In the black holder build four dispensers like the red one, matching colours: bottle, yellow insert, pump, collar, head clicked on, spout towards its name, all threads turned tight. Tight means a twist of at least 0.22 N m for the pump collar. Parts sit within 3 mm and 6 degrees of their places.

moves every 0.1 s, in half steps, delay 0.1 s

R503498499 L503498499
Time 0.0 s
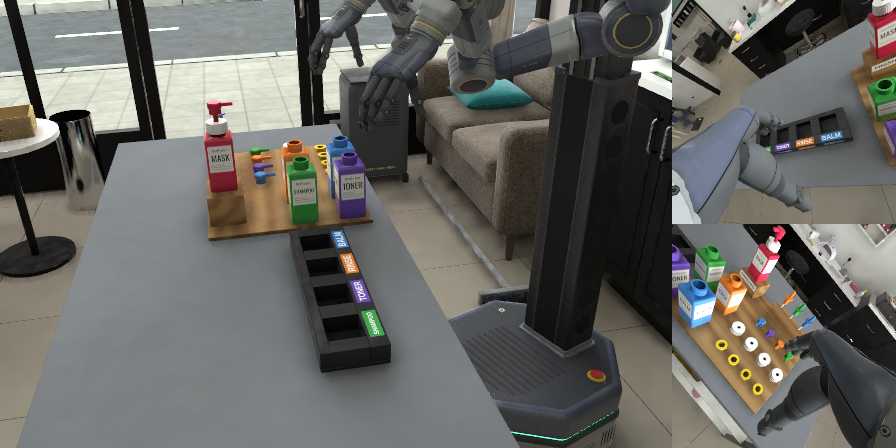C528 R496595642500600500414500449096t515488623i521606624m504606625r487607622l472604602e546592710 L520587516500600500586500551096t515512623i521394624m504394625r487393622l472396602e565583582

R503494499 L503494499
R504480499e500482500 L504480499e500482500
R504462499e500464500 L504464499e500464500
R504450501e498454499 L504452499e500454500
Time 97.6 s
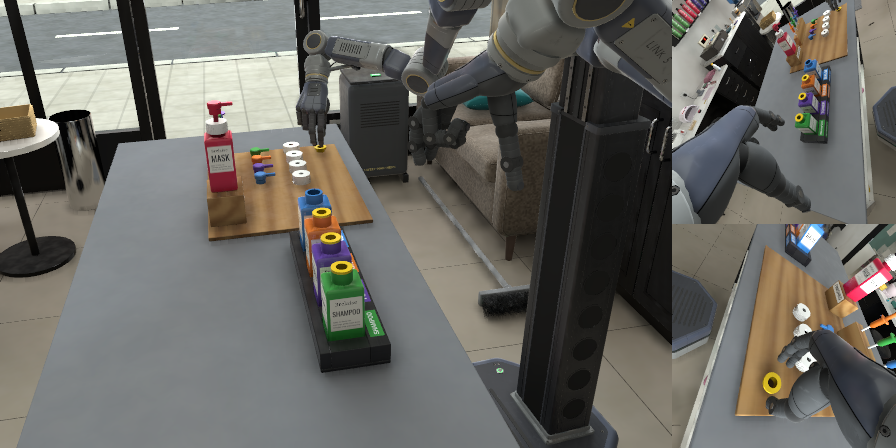C528 R482643647500600500483500401049t515515624i524579626m506579625r490540566l479539559e548600639 L532567413500600500570500429096t515512623i523394624m506394625r490460566l479461560e606556418

R502528500t500511500i500487499m500488500e500500500
R502526500t500505500i500493499m500495500e502498502
R502516500t500503500m500496500
Rt500500499i499500500m500499500
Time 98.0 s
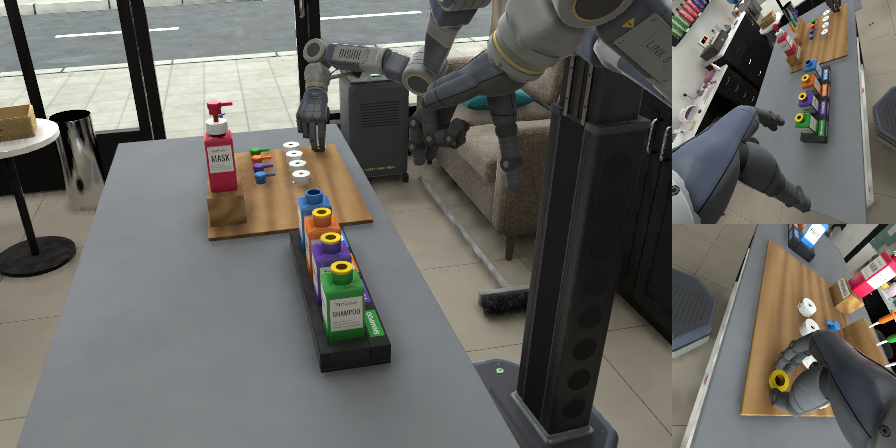C528 R482648647500600500484500401026t515525625i524566625m506567625r490540566l479539559e548600638 L532567413500600500570500429096t515512623i523394624m506394625r490460566l479461560e606556418

Rt500505499i500498500m500498499r500500499l500500499
Rt500508498i500497499m500497498r500500497l501500497
Rm500497499
Ri499496499m500496499r500500497l501501497
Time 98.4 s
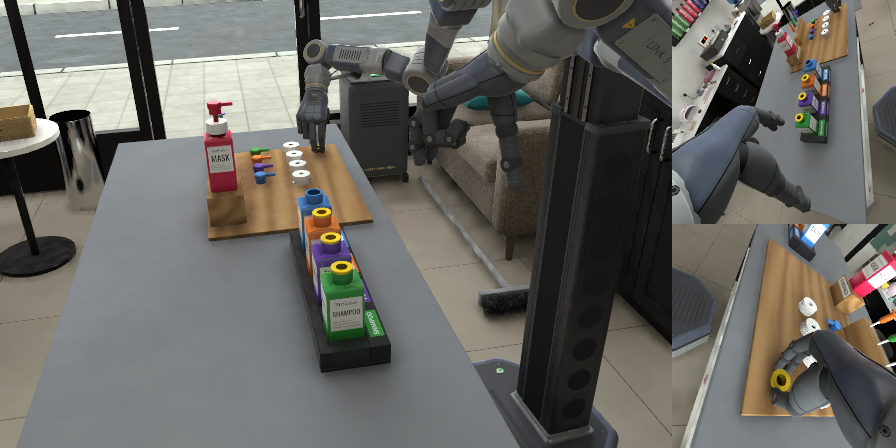C528 R482648647500600500483500401024t515527624i524565625m506567625r490540564l479539557e548600638 L532567413500600500570500429096t515512623i523394624m506394625r490460566l479461560e606556418

R502500502r500500497
Rt501507499m500495499r500500497l500500498
Rr500500497l500500498
Rt501508498r500500497l500500498
Rl500501498
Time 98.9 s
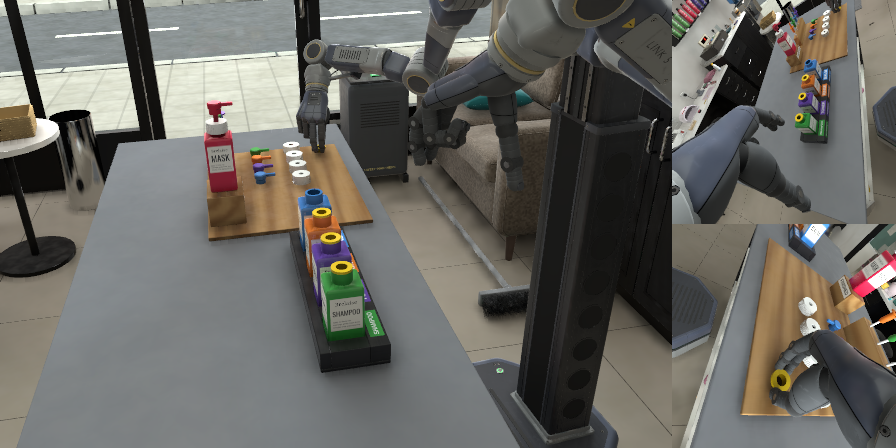C528 R482648647500600500483500401023t515527624i523564625m507566625r490540560l479539554e548600638 L533567413500600500570500429096t515512623i523394624m506394625r490460566l479461560e606556418

Rt500509498r500501498l500501498
R502498500
R502488498r500501499l500501499
R500476492t500509498i500496499r499501499
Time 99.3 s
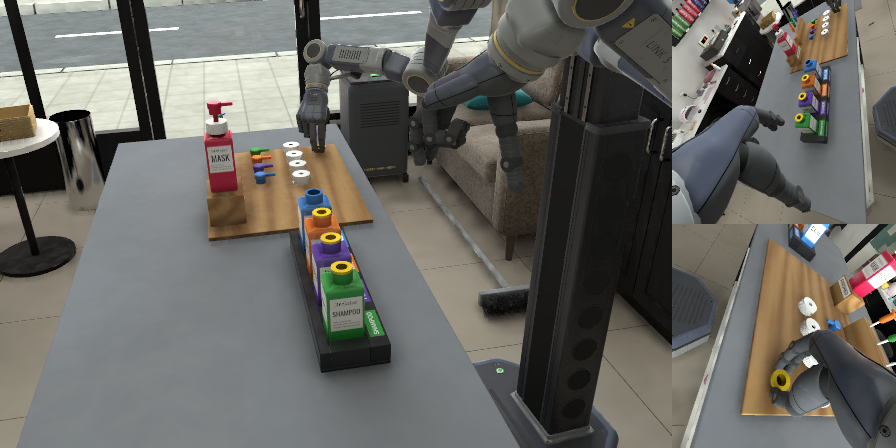C528 R482648647500600500484500401023t515527624i523564625m507566625r491541557l479541552e548600638 L532567413500600500570500429096t515512623i523394624m506394625r490460566l479461560e606556418

R501466476m499495498l500501499
R502462454t500510498r500501499
R503464426t500511498i499495499m500494498r500501499
R504470406500500502500
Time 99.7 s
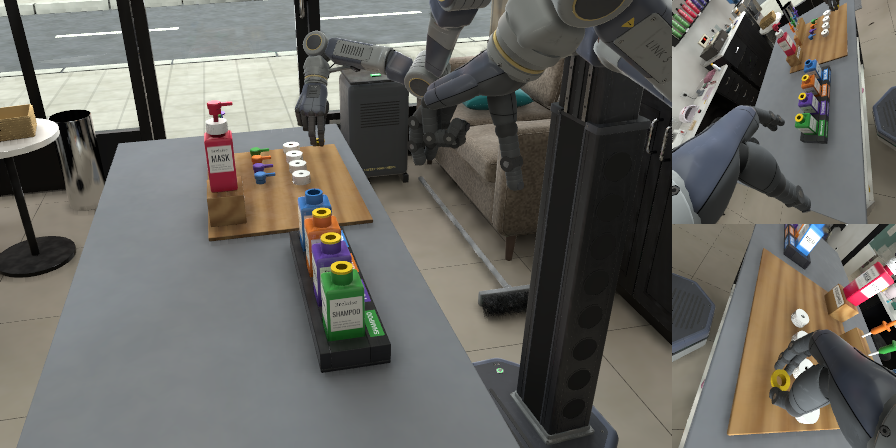C528 R482641640500600500483500401023t515527624i524564625m506566625r490542556l478542551e549601637 L532567413500600500570500429096t515512623i523394624m506394625r490460566l479461560e606556418

R505472398500500504500
R505474396500502504500
R505474396500502506500e512526459
R505474396500500506500e510522460
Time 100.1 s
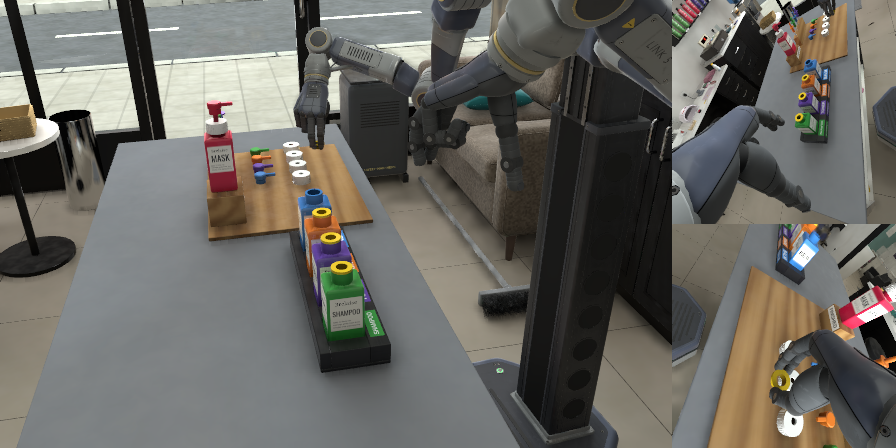C528 R482635617497600501483501402023t515527624i524564625m507566625r490542556l478542551e553608627 L532567412500600500570500429096t515512623i523394624m506394625r490460566l479461560e606556418

R505474398500502506500e506518460
R503474398500502508500
R505474398502502508500
R505474398502502508500
